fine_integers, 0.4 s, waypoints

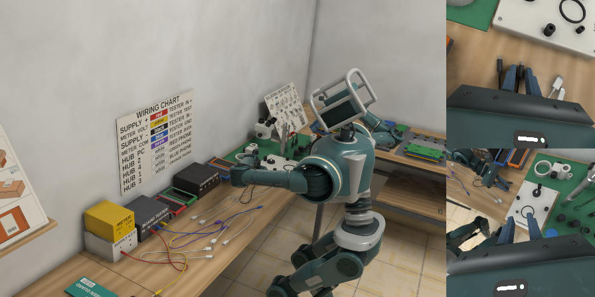R 291 -390 259, 54 39 -74, 59 -81 0, 26. L 459 -169 16, 4 -66 -75, -100 -6 0, 20. Base. Camera -372 1606 1087, 46 -78 -43, -85 -53 4
29149,-38990,25925,-26086,-8421,-9963,2598,45909,-16925,1562,18600,-17527,7024,1982,0,0,0

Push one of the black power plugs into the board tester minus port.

29180,-39013,25889,-26083,-8419,-9962,2598,45923,-16952,1392,18668,-17373,7021,0,6,-31,-1
